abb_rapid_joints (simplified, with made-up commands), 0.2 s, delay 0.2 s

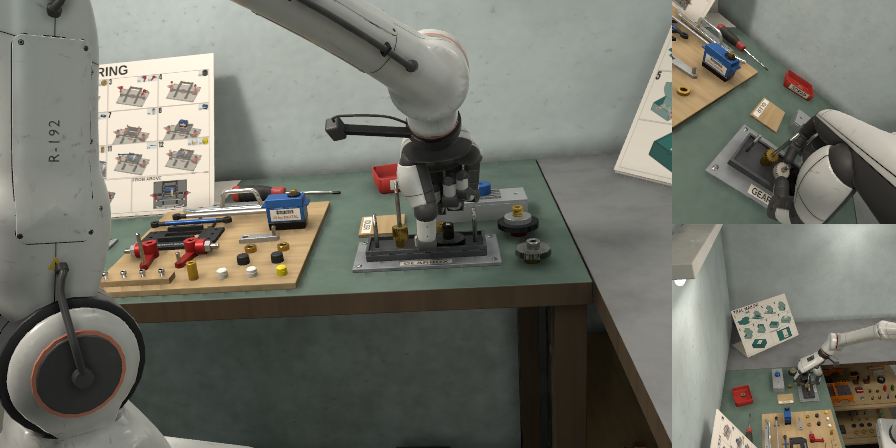R joints 37 5 118 35 45 -92, 542 -217 18, 2 0 -100, 98 19 2, 12, tips 25 44 153, 25 90 155, 9 63 89, -14 60 80, -31 59 72. Torso joints 409. Base. Camera -377 -433 400, 88 33 -34, 32 -94 -11
MoveAbsJ [36.9,5.4,117.7,34.8,45.2,-92.3], v10, fine, tool0;
g_MoveTo 11.9;
Set_thumb [24.7,43.5,153.1];
Set_index [24.7,90.3,155.3];
Set_middle [9.4,63.2,88.9];
Set_ring [-14.1,60.3,79.5];
Set_little [-31.3,59.0,72.1];
Set_torso [409.0];
Set_base [0.0,0.0,0.0];

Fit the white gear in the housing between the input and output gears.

MoveAbsJ [36.9,3.9,116.5,32.1,47.4,-90.2], v100, fine, tool0;
g_MoveTo 16.7;
Set_thumb [24.7,39.8,154.6];
Set_index [24.1,92.7,156.2];
Set_middle [9.4,62.7,90.4];
Set_ring [-14.2,60.0,80.4];
Set_little [-31.0,58.4,73.1];
Set_base [0.1,0.2,0.0];
